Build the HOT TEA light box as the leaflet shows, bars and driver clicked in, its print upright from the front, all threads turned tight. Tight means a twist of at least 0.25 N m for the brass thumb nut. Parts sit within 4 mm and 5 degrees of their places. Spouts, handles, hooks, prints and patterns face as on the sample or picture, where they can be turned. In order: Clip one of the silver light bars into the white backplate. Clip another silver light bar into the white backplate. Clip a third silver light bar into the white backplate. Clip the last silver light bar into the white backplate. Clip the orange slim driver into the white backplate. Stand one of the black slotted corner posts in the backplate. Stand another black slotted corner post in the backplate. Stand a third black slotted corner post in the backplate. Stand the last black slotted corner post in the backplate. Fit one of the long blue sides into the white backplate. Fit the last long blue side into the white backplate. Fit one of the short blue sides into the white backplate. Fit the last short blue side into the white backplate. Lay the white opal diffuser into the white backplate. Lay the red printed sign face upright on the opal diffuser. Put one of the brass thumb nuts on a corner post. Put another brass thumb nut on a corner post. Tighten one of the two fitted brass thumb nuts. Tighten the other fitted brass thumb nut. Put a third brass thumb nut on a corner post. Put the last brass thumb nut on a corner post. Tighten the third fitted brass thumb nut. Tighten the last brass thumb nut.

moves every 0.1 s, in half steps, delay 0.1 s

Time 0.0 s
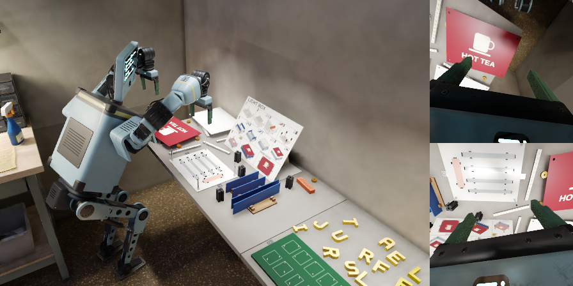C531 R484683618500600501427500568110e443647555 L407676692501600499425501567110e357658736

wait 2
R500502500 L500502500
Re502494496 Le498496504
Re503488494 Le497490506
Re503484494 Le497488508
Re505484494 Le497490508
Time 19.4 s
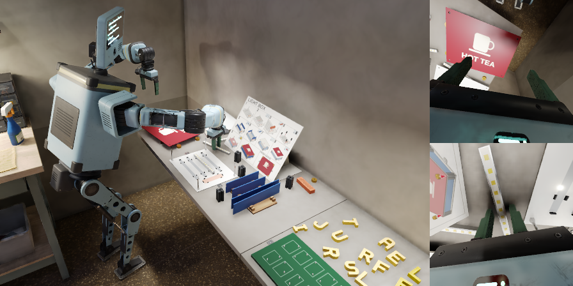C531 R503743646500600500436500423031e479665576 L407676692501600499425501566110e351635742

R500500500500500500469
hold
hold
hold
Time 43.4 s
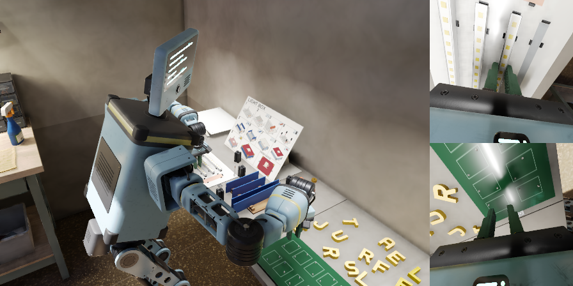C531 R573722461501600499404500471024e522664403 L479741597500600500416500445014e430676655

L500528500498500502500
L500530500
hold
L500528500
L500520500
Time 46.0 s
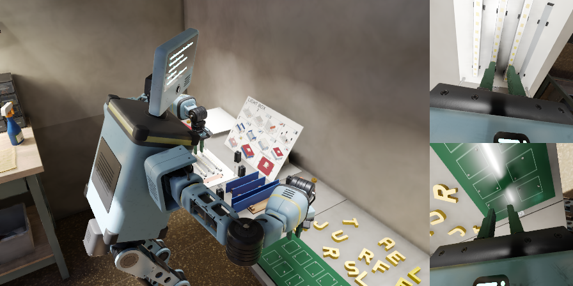C531 R573722461501600499404500471024e522664403 L480724610500600499414500448024e422667658

L509456598500508500500
L511466600500508500488
L510476604502508500500
L510486608502508500500
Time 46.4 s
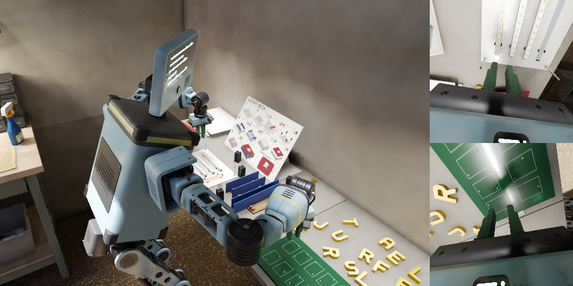C531 R573722461501600499404500471024e522664403 L482714631500600499412500453012e412662660

L510498608502508500500
L510512606500508500500
L508524604500508500500
L509534600502508498500e502506500
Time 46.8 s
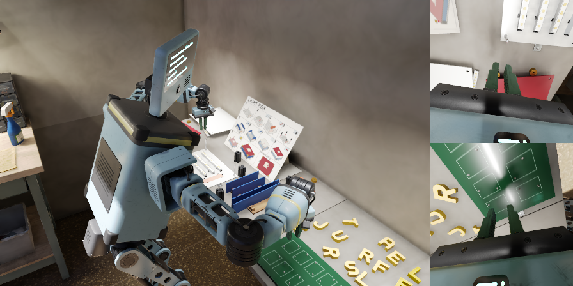C531 R573722461501600499404500471024e522664403 L484715654500600499409499459012e408663660

L509544596502508498500e510508499
L510550588502508498500e516516498
L508552569e518516498
L505550549502504500500
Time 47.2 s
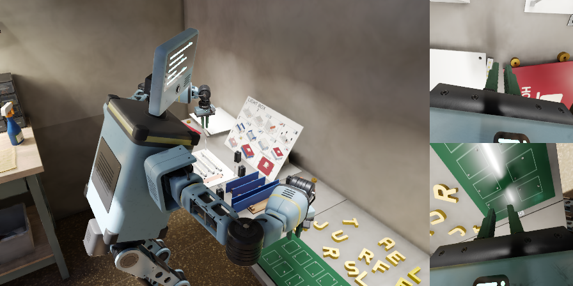C531 R573722461501600499404500471024e522664403 L486724674501600499407500464012e410665660

L503536527
L503522512
L502510502
hold
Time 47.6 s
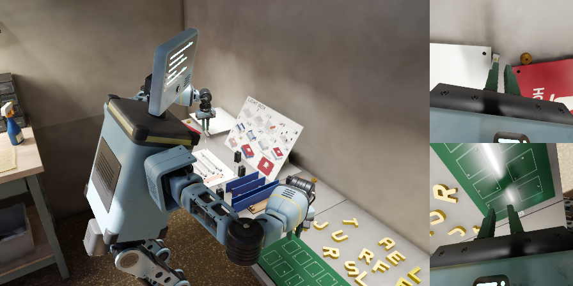C531 R573722461501600499404500470024e522664403 L486731680500600500406500465012e413668660

hold
L500500500
L500502500
L500508500
L500516500
L500528500
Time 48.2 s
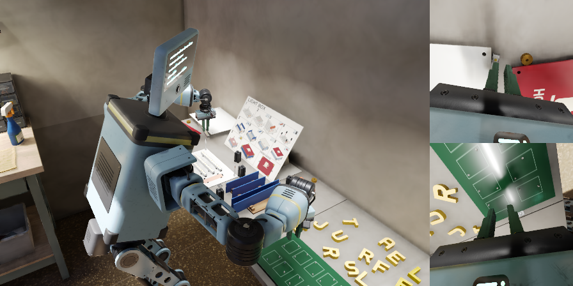C531 R573722461501600499404500471024e522664403 L486732679500600500406501465012e413668660

L500534500
L504528502
L509514505
L513506508
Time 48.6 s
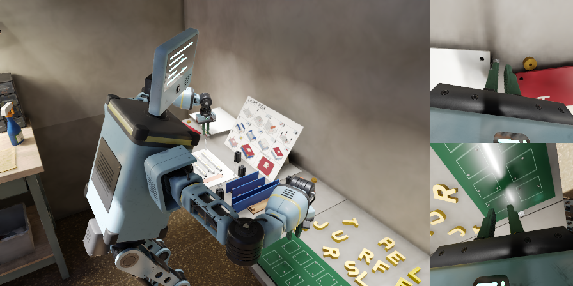C531 R573722461501600499404500471024e522664403 L487738680500600500406500465012e414670659

L513502508500500500510
L511502507
L507500507
L506500503
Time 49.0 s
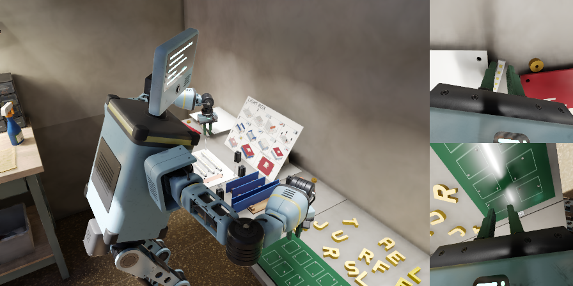C531 R573722461501600499404500471024e522664403 L489738681500600500406500465022e417671659

hold
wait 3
L500502500
L500504500
L498512498
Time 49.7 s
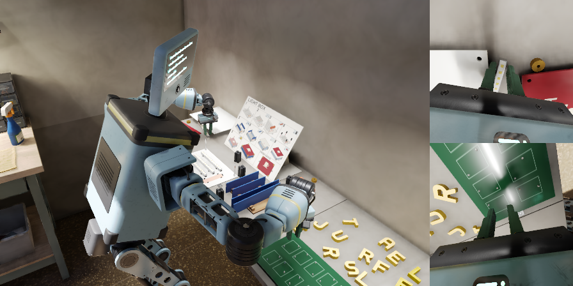C531 R573722461501600499404500471024e522664403 L489738681500600500406500465022e417671659

L498518498
L498516500
L500508500
L500504500
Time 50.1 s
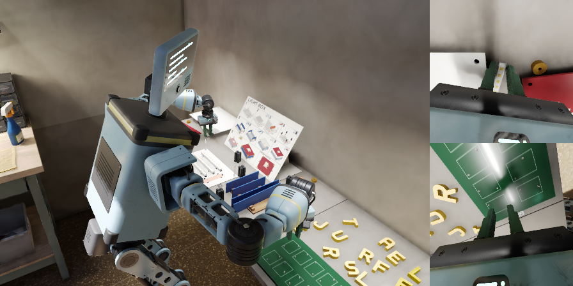C531 R573722461500600499404500471024e522664403 L489741681500600500406500465022e417672659

hold
hold
L500500500500500500478
hold
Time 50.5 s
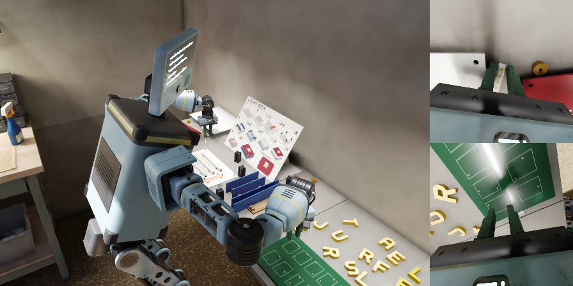C531 R573722461501600499404500471024e522664403 L489742681500600500406500465022e417673659

hold
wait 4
L500500500500498500500
L500500500500494500500
L500498500500486500500
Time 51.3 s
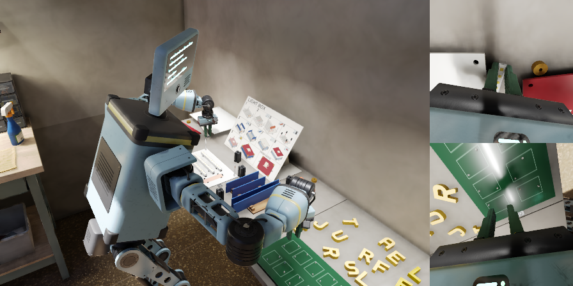C531 R573722461501600499404500471024e522664403 L489742681500600500407500464014e417673659

L500498500500482500500
L500498500500480500500
L500498500500482500500
L500498500500486500500
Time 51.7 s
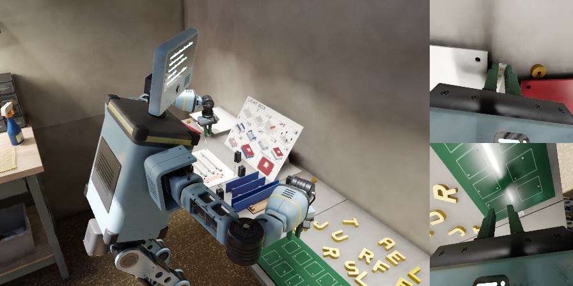C531 R573722461501600499404500471024e522664403 L489741681500600500412500453014e417673659

L500498500500490500500
L500498500500494500500
hold
hold
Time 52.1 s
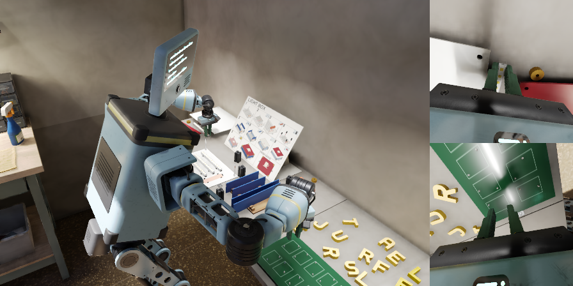C531 R573722461501600499404500471024e522664403 L489741681500600500416500446014e417672659

hold
L500490498
L498476496
L498458484
L498444468
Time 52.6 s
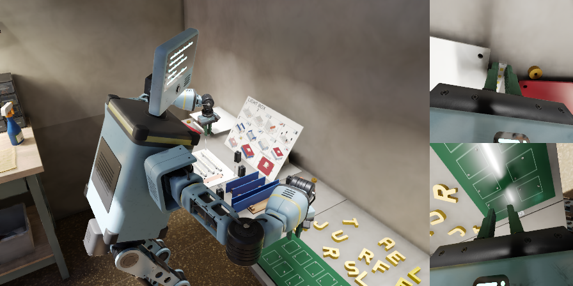C531 R573722461501600499404500471024e522664403 L489739681500600500416500446014e417672659

L496438447
L492440427
L490446410e479474504
L491454400
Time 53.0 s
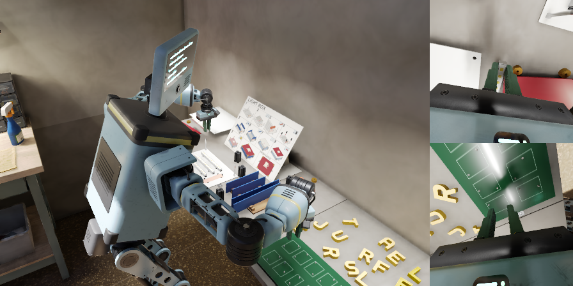C531 R573722461501600499404500471024e522664403 L488726670501600500416501446014e412667660

L490462394
L490466392
L490476392
L490484392
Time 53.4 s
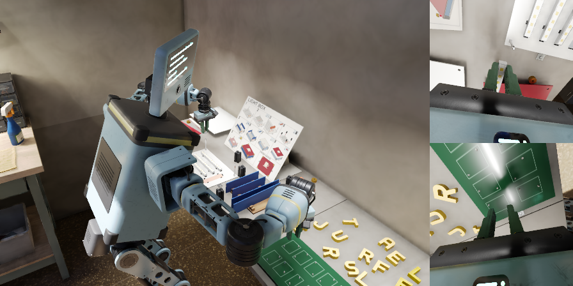C531 R573722461501600499404500471024e522664403 L486718648501600501416501446014e410664660

L491492388
L490498390e539492494
L491506388
L490514392500498500500
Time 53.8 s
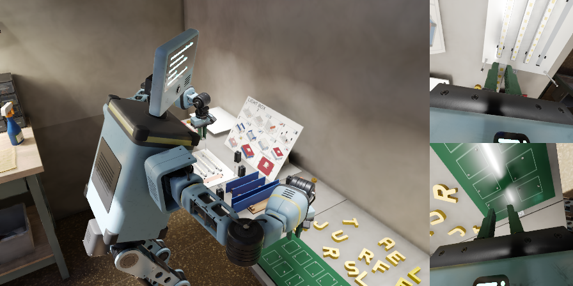C531 R573722461501600499404500471024e522664403 L484716625500600500416501446014e416663659

L488524392
L490530394
L490536396e575516478
L491542400e578520473
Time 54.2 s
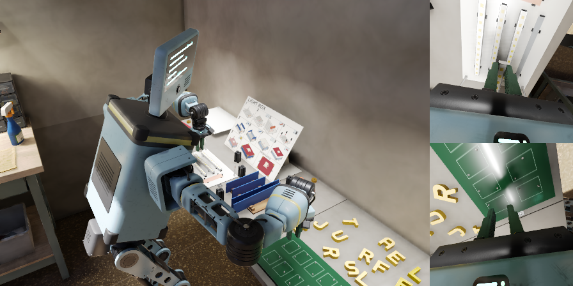C531 R573722461501600499404500471024e522664403 L482720602500600501416501446014e429665657

L493546407e578528467
L491550416
L493548437
L497540459
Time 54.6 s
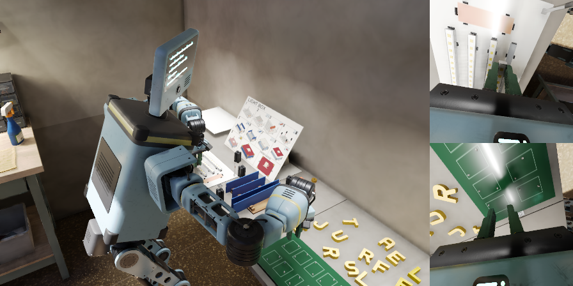C531 R573722461500600499404500471024e522664403 L480730582500600501416500446014e445671650

L498530480
L499518494
L500508500
hold
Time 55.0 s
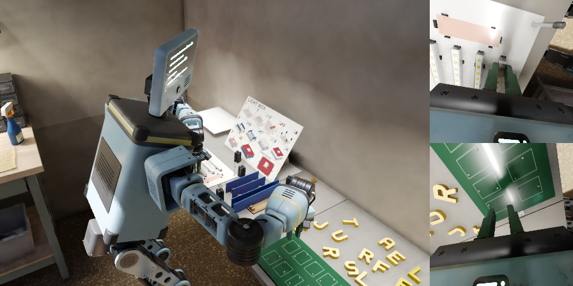C531 R573722461501600499404500470024e522664403 L479737576500600501416500446014e450676646

L500500500
hold
hold
L500504500
L500508500
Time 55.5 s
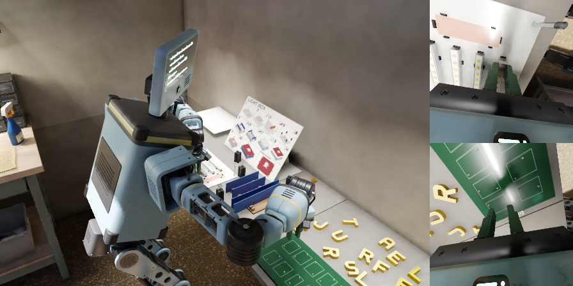C531 R573722461501600499404500471024e522664403 L479737576500600501416501446014e450676646

L500512500
L500514500
L500514500
L500510500500500500513
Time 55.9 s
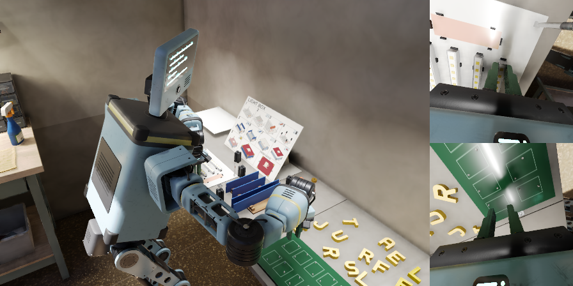C531 R573722461501600499404500471024e522664403 L479740576500600501416501446014e450677646

hold
hold
hold
hold
L498498504
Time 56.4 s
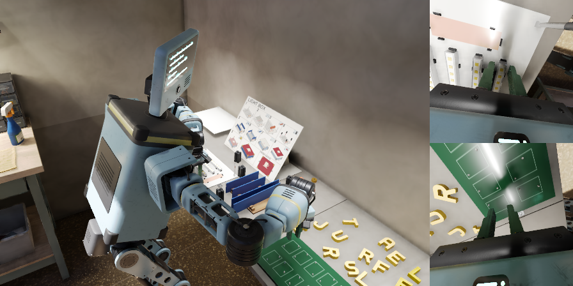C531 R573722461501600499404500471024e522664403 L479741576500600501416500446027e450678646

L493494509
L485494522
L478498534
L473500541
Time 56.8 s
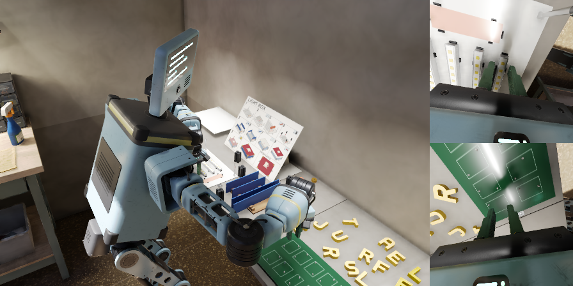C531 R573722461500600499404500471024e522664403 L477740579500600501416501446027e447677648

L473500545
L473502545e441486527
L475502539
L483504526
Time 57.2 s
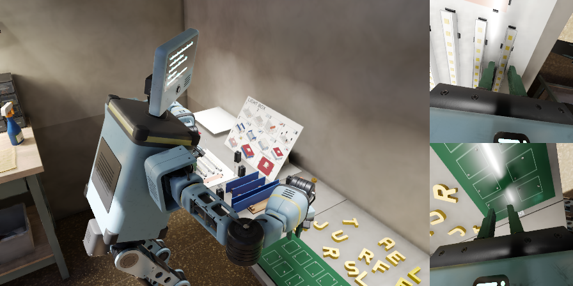C531 R573722461501600499404500471024e522664403 L471740589500600500416501446027e435676654

L490504513
L498502504
hold
L500502500498500500473
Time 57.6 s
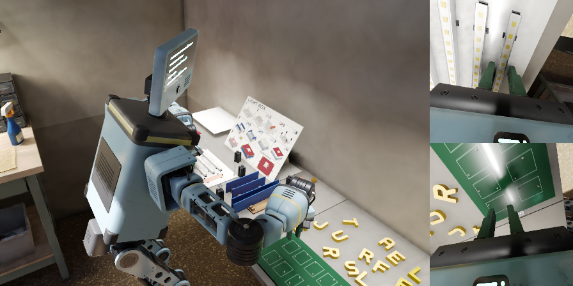C531 R573722461501600499404500471024e522664403 L469741591500600501416501446027e430675656

L500500500
L500500500500500500500
hold
hold
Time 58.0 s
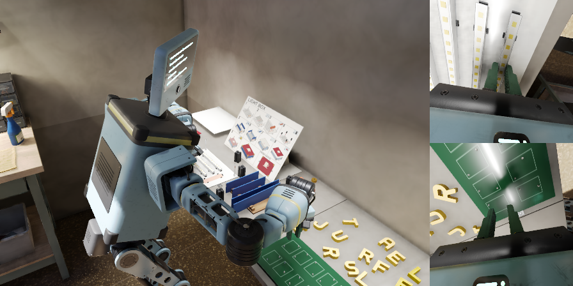C531 R573722461501600499404500471024e522664403 L469741591500600500416500446014e429675656

hold
L500504500
L500510500
L500516500
L500524500
L500528500
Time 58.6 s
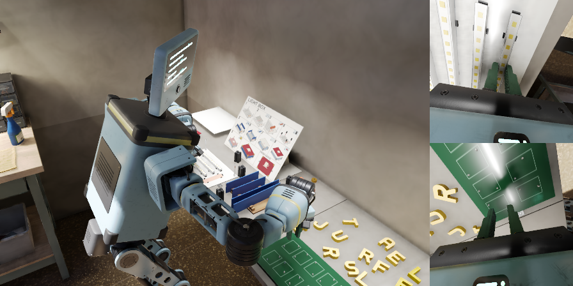C531 R573722461501600499404500471024e522664403 L469741591500600500416500446014e429675656

L500530500
hold
L500528500
L500520500
L500510500
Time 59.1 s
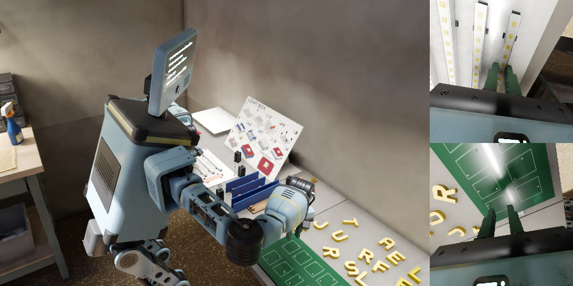C531 R573722461500600499404500471024e522664403 L469741591501600500416501446014e429676656

L500502500
L500496500
hold
hold
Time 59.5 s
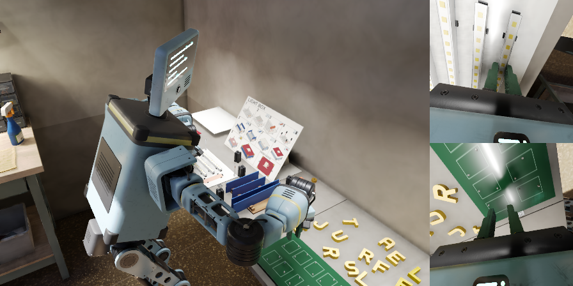C531 R573722461500600499404500471024e522664403 L469741591501600500416501446014e429676656

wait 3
L500494500
L500492500
hold
hold
L500492500500500500510
hold
hold
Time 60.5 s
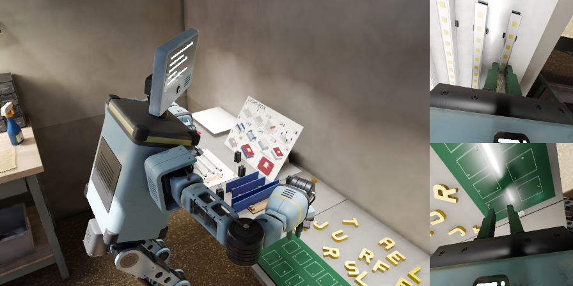C531 R573722461501600499404500471024e522664403 L470741591501600500416501446021e429675656

hold
hold
hold
L500496500
L502488500
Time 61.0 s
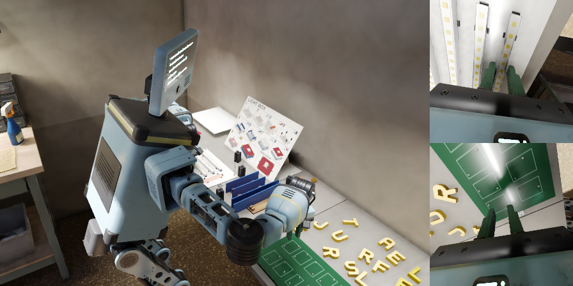C531 R573722461501600499404500471024e522664403 L470740591501600500416501446024e429675656

L510476503500498500500
L521464508500496500500
L539458512500492500500e516468498
L556456518500490500500
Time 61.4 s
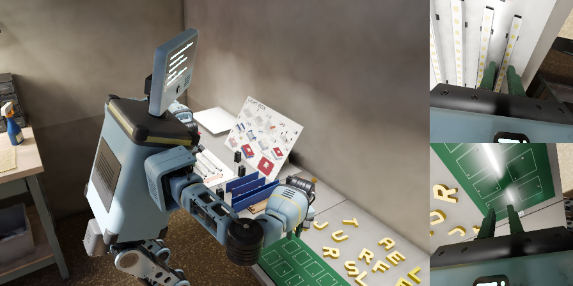C531 R573722461501600499404500471024e522664403 L472735592501600500417501444024e430672656

L572458524500486500500
L583460528500484500500
L589464528500482498500
L591466530502482498500
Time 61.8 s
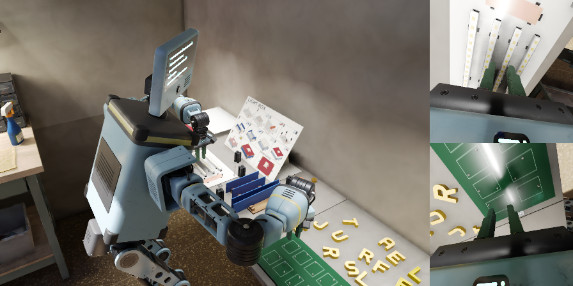C531 R573722461501600499404500471024e522664403 L486726597501600500423500437024e435667654

L587468530502484498500e542478481
L589466530500484498500e543476479
L587468530500482498500
L589466530500482498500
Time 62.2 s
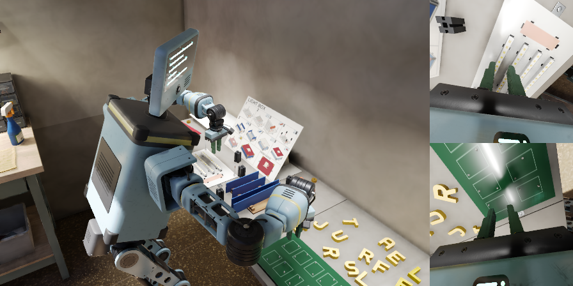C531 R573722461501600499404500471024e522664403 L505719603501600500431501427024e444662650

L581470527500484498500
L572472524502486498500
L552480518502490498500
L535486510500494498500
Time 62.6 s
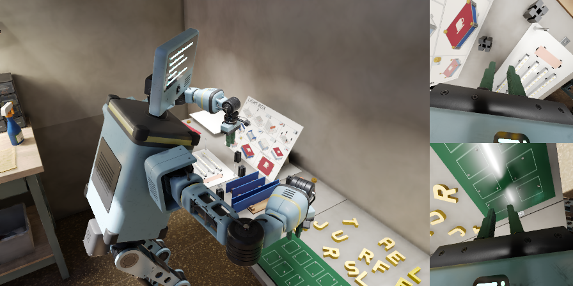C531 R573722461501600499404500471024e522664403 L523712609502600500441501420024e454660644

L517494506500496500500
L506498503
hold
hold
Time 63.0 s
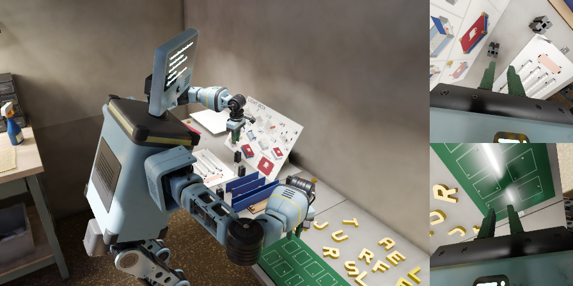C531 R573722461501600499404500470024e522664403 L528710610502600501443501418024e457659642

hold
hold
L500504500
hold
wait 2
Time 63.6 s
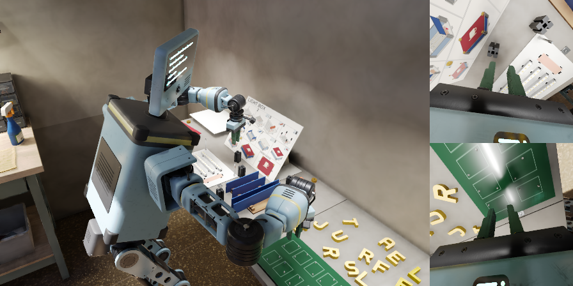C531 R573722461501600499404500471024e522664403 L527711611502600501443502418024e457659642

B503501500
B512503500
L502502502 B520505500
B521505500
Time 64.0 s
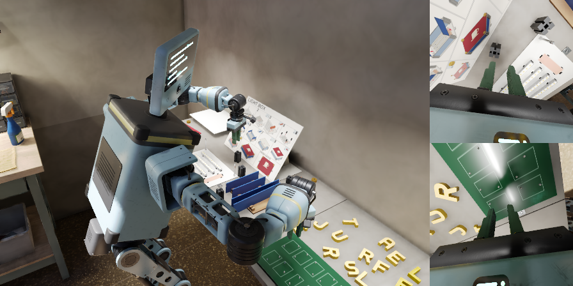C531 R575721463501600500404501471024e524664404 L529710612502600501443502418024e458659643

B512503500
hold
hold
hold
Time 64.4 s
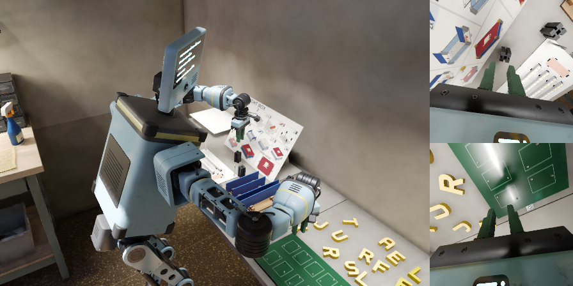C531 R579722467500600499404500470024e528664409 L533711616502600501443501418024e462659648

hold
hold
hold
hold
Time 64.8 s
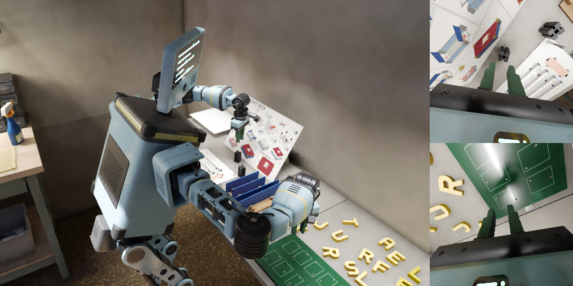C531 R579722467500600499404500470024e527664408 L533711616502600501443502418024e462659647

R503500510500500500521
R509502525502500500500
R517504548504498502500
R523504567506498503500
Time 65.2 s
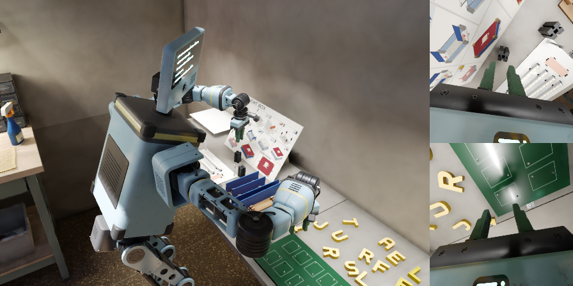C531 R580722470500600500404500470045e529664410 L533711616502600501443502418024e462659647

R528504586506496503500
R533504598508496503500
R534506605508496503500
R534508605508496503500
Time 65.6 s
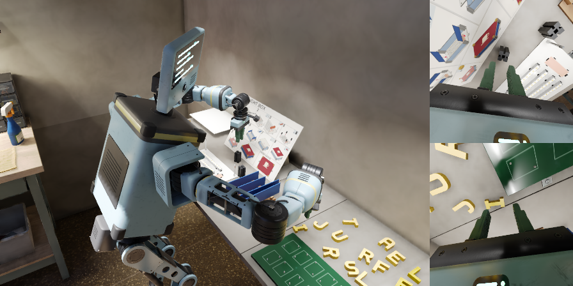C531 R586723489498600505405499468045e541664421 L533711616502600501443502418024e462659647

R535506603508496503500e551496580
R535506603508498501500
R537504603510498501500
R535506603510496503500
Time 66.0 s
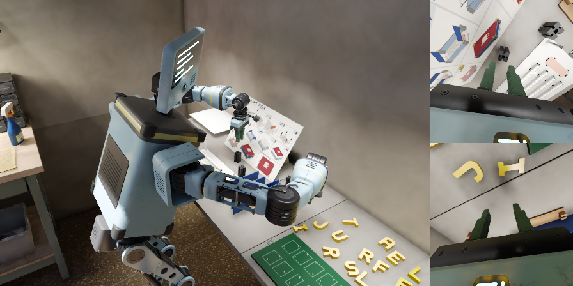C531 R594724511496599510406499466045e553664439 L533711616502600501443502418024e462659647

R534506605508496503500
R534506605508496501500
R534504605510498501500e519504601
R534506605508498503500
